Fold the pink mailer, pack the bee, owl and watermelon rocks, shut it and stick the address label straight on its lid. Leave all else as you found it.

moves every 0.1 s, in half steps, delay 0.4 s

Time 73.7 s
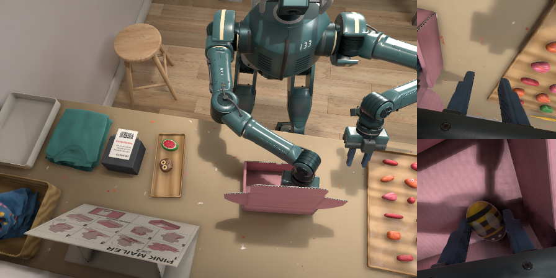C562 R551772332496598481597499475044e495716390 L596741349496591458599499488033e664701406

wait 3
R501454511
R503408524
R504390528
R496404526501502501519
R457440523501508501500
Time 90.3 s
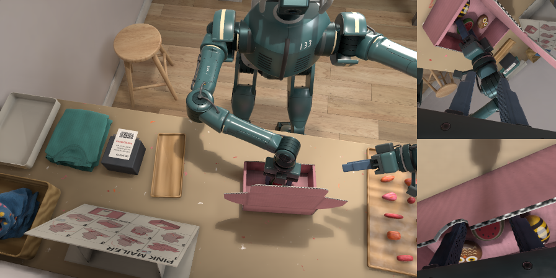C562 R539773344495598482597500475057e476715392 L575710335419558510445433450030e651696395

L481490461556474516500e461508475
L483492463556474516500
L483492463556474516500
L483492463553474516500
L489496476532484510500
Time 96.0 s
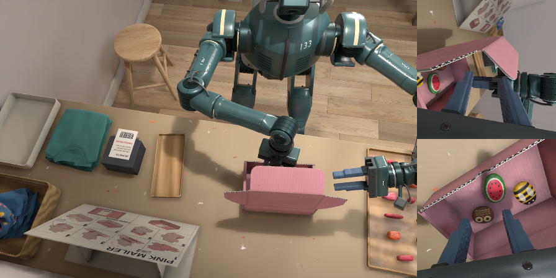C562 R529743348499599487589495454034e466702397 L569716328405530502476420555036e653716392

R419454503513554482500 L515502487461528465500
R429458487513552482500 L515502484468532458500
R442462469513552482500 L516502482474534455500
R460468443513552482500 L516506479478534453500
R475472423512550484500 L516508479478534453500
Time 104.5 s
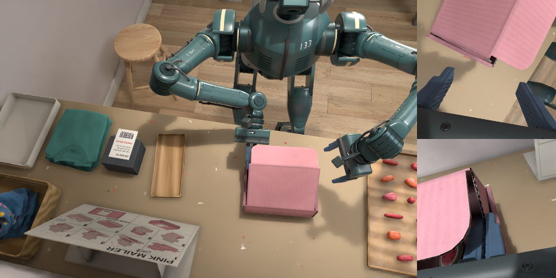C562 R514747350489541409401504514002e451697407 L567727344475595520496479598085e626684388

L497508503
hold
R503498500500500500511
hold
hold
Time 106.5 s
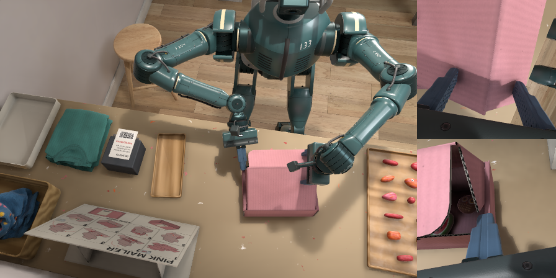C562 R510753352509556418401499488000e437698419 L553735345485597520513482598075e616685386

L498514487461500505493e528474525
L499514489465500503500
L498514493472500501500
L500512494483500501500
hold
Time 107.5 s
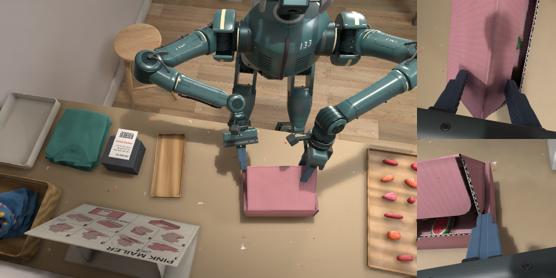C562 R510753352509556418401500488000e436698419 L553740343478592467512536592052e630676395

R465474503506500500500 L499512499496494499500
R432458495503500500540e450494571 L493520505486486501500
R409466490500496508500e447498582 L493524510485486502500
R400480485498490523500e454506577 L495526512489494501503
R400488482499488531500e465514565 L499526510493498499500
R400490482500488533500e468526560 L499524510494500500515
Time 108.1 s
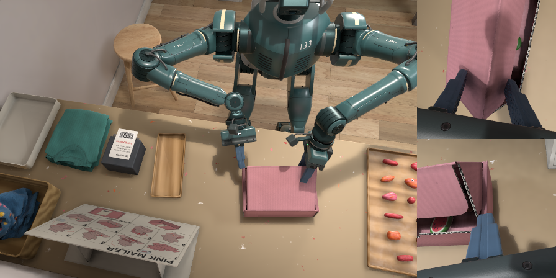C562 R504749353509559420401500488000e431697428 L553741343479591463509539592052e629674396

R399490484500486533500 L501518511508500500500
R400488485499486534500e476536551 L502510515528500499511
R399492495499486534500 L502512518537500498500
R398496508500486535500 L501518520535500500500
R403496523498486538500 L502530521534500498500
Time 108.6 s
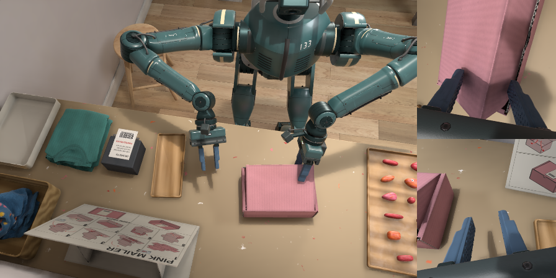C562 R477744349504560420405477479040e421702447 L552747346480587454505548588068e628672397

R408500539498484538500 L502528513531500498500
R416504554498484538500 L500528508528500499500
R426506567499484540500 L502526504523500499500
R436508577499484540500 L500520503514500499500
R443512581499486537500e523584597 L500516500
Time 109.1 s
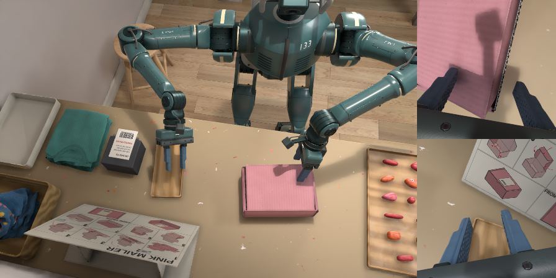C562 R450742352494559419422447467040e416715465 L552751350481596480505521598076e628680392

R448514585499486534500 L500512500
R453514587500486533500
R455516589500488533500
R455516589500488533500e566550594
R455514589500486533500e574542588
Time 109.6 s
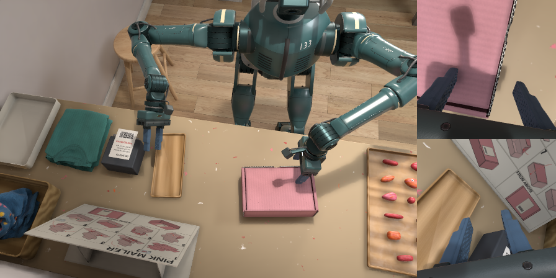C562 R431743373486554417451423459040e421736492 L552755351482598493505508600076e627683389

R453514587499486531500e578530581
R468510560500490521500
R487504523
R497500500500500503500
hold
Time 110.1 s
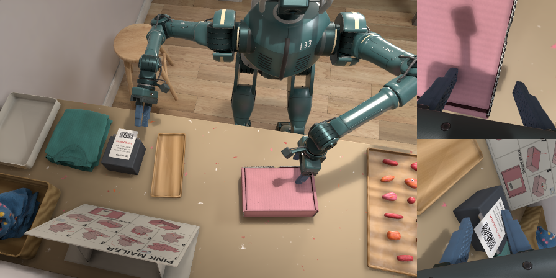C562 R419747398481548414482413455040e441749517 L552755351482598492505509599076e627683389

hold
hold
hold
hold
R500502497
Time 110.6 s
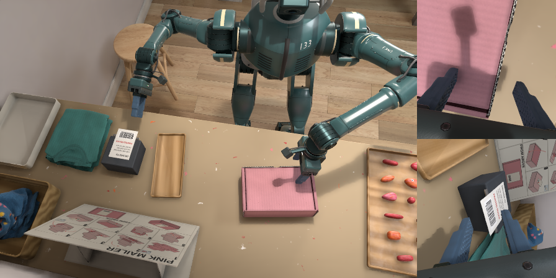C562 R416748404480546414489411455040e444749520 L552755351482598492505509599076e627683389

hold
R500502497
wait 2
R479520481501498499488
R460538461501496499500
R460538455501496501500e469496466
R470528459e473498467
R481518461e474496469
R490508467500500500486
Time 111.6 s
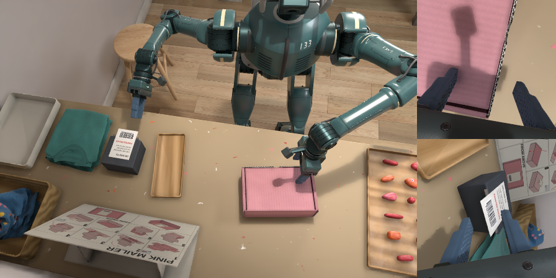C562 R413751401481547414489412454031e440748517 L552755351482598492505509599076e627683389

R496500480
R500496492500500500481
R498490496
R498488496
R500500500
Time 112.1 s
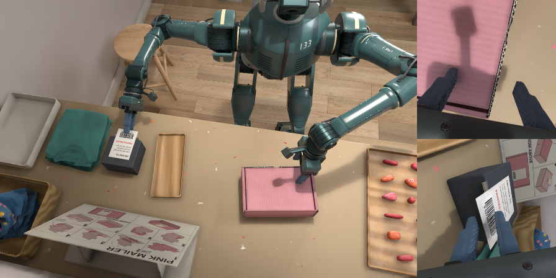C562 R406756391482547414490412454015e434747510 L552755351482598492505509599076e627683389

R499498499
hold
hold
R500500500
hold
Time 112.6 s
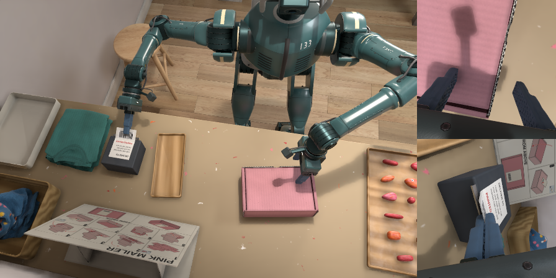C562 R406753390482547413490412454000e433746509 L552755351482598492505509599076e627683389

hold
hold
hold
R500484500
R499464501
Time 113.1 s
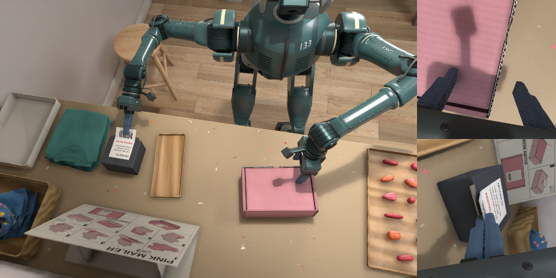C562 R406753390482547414490412454000e433746509 L552755351482598492505509599076e627683389

R500454506e495498493
R503450508e495498493
R504440517e497498497
R511436518e496494496
R539456487e485486484
R568484451500498500500e473476467
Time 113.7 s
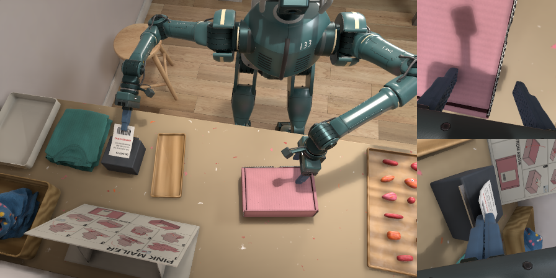C562 R406745391482547414490412454000e432745508 L552755351482598492505509599076e627683389

R582494436500496500500e467470456
R583496438500496500500e465464449 L501506501
R585494436500496500500e464458435 L501480501
R585494436500496500500 L498456493504500498460
R586494440499496499500 L491460454503498494460
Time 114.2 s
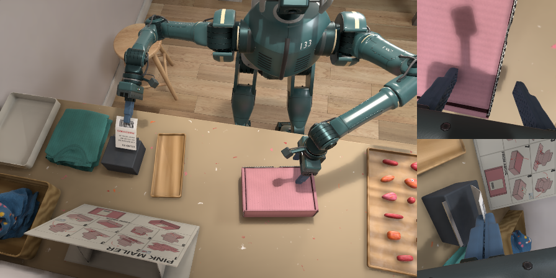C562 R417734387483547414491412454000e426740501 L552755351482598492505509599076e627683389

R586498443499496499500 L486484414502498489460
R585498448500496500500 L483500396504498487460
R584496452500496500500 L485500403502498489460
R586498456500496500500 L491498438500498492460
R591498459500496500500 L496498475498500496462
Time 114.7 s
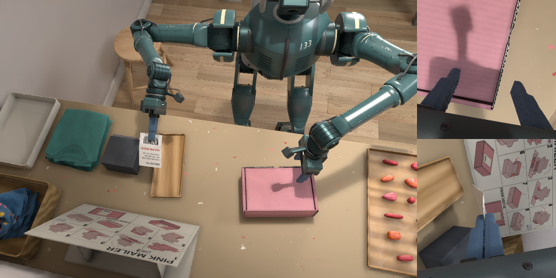C562 R440733370486547413492412454000e417725481 L551748344485599494504507600061e619684387

R596498463499496499500e519440401 L500500494499500499500
R597500464499496499500e530436401 L500500500
R597500467500496500500e539446400
R601500472500496500500e550454400
R599502477500496500500
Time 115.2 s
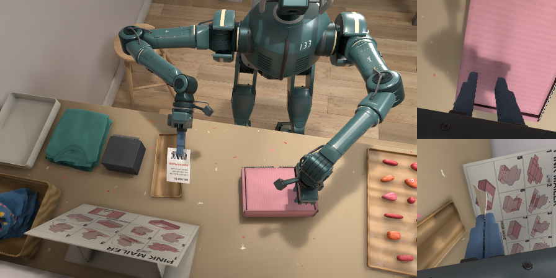C562 R465732357489547413494412453000e418709454 L548748328493600496504505600016e605690383

R601502478500496500500
R604502481500494500500
R604504481e577474421
R602504482500496500500e581476428
R601504484500496500500e583484435
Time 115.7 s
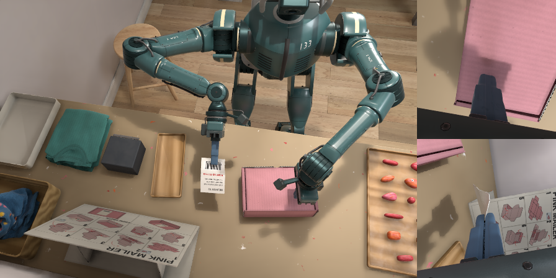C562 R492732348492547412496412453000e431696427 L548748328493600495504505600000e605690383

R600504482499496499500e588490442
R600502482499496499500
R569502489500496500500
R525500496
hold
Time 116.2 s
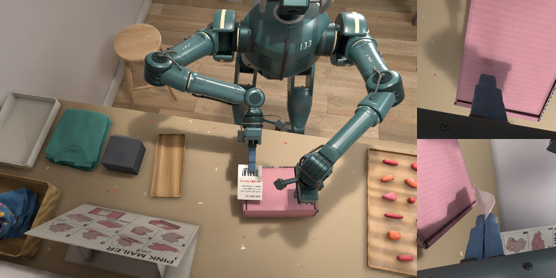C562 R520733342495547412497412453000e454691407 L548748328493600495504505600000e605690383

L500500500
hold
R500500500
hold
R500500503 L501500501
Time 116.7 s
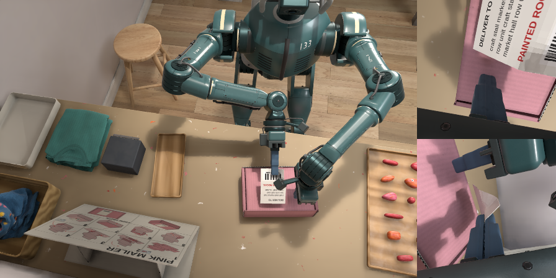C562 R532734340497547412498412453000e461691403 L548748328493600495504505600000e605690383

hold
hold
hold
R499518507500496500500
R501538514500494500500
R500546518500496500500
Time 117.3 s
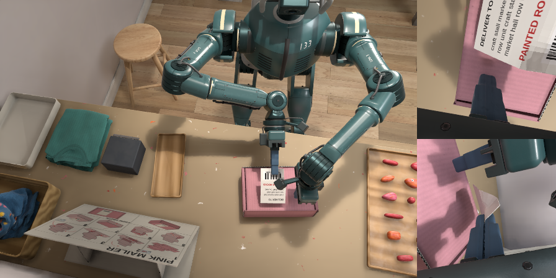C562 R532734341497547412498412453000e461691403 L548748328493600495504505600000e606690383

R500542518 L496500499
R501542517 L466504496500498500500
R501540514 L434508492500496500500
R498540511 L420512493500496500500
R499532507 L425510491499496501500
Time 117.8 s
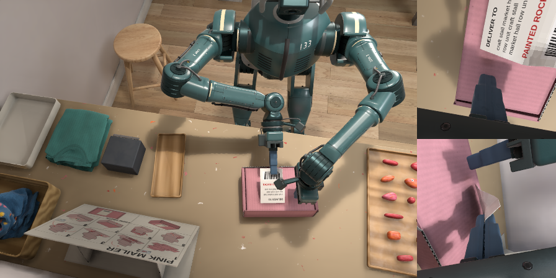C562 R532741344500547412500412453000e460696402 L548748328493600495504505600000e605690383

R500520503 L454506494
L486502498
hold
hold
L500512500
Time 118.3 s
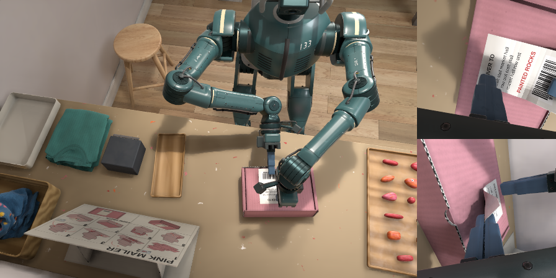C562 R532751347500547412499412453000e461701400 L531750326493600495500505600000e587697383

R501500501500500500510 L500524500
L501524501
R502498504 L500516500
R500488521e500482506 L500514500
R493478537501498501530e492476512 L500510500
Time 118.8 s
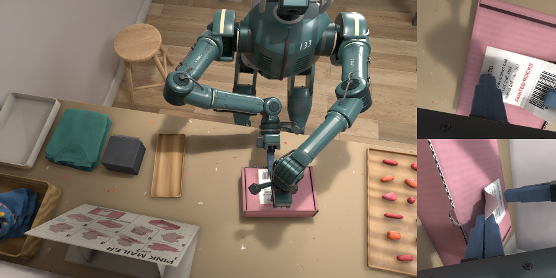C562 R532752347499547412499412453000e461701400 L531752326492600495500505600000e587698383

R461474532507494501500e447476535 L501498499
R427472509516492501500 L502484504
R409474493520490502500 L499480531e524462506
R410474492517490502500 L499490555
R409478488516490501500 L501506544
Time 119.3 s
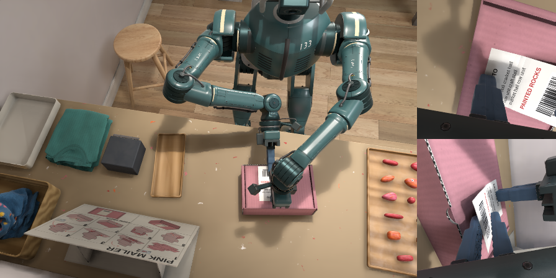C562 R531749352501548412501412452023e457697403 L531753327492600495500505600000e587698383

R407484481514492502500 L500518521
R410490475511494502500 L500520506
R411492471507496501500e459512557 L501518501
R409492469507496501500 L500512500
R409494469507496501500 L500510500
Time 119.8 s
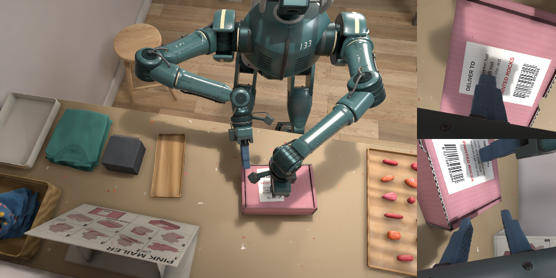C562 R506742350508561421506421439040e432696426 L531752335493600494500506600000e594691384

R409494469507496501500 L500498503
R411494468507496501500 L500484508
R411492468507496501500 L499480534
R417492473506496503500 L499490555
R450496484 L499506543
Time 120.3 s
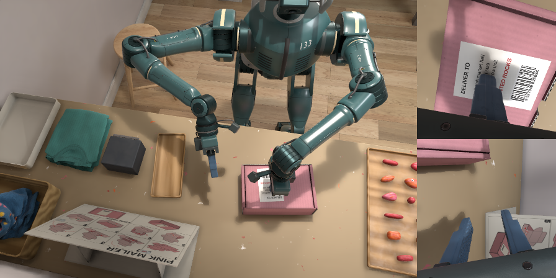C562 R481739343511567426510426434040e424701439 L531754336492600494500506600000e595691384

R483500495501500501500 L500516521
L502520507
L500518500
L500512500
hold
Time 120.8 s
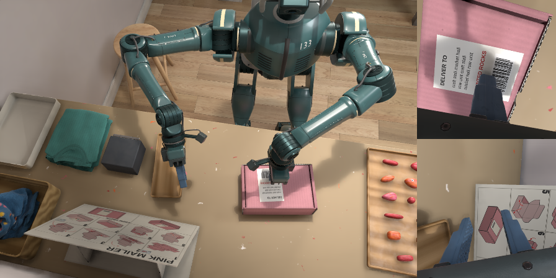C562 R462738336512570430512429431040e422703442 L531752345493600494500506600000e599686385

hold
hold
hold
R500502497
hold
hold
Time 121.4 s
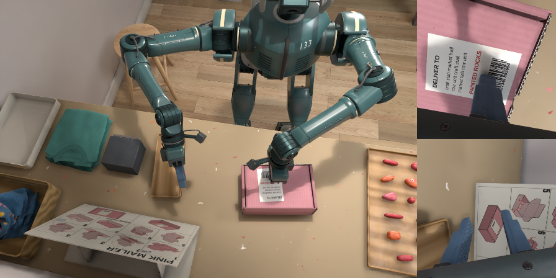C562 R462738336512571430512429430040e422703442 L531754345492600494500506600000e599687385

hold
L508474512501500499540
L519440530
L533436556e551444530
L544458580e565446535
Re501492501 L551470587501500501500e571454537
L551472589
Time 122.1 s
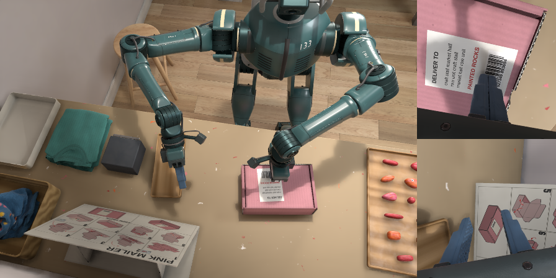C562 R462738336512571430512429430040e422703442 L533748348493600495500505600008e602683387

L551472589
L548474584
L529484551
L509494517
hold
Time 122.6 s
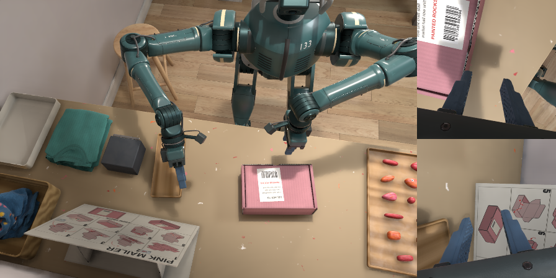C562 R462738336512571430512429430040e422702442 L547739372492600494500506600040e622670397

hold
hold
hold
hold
hold
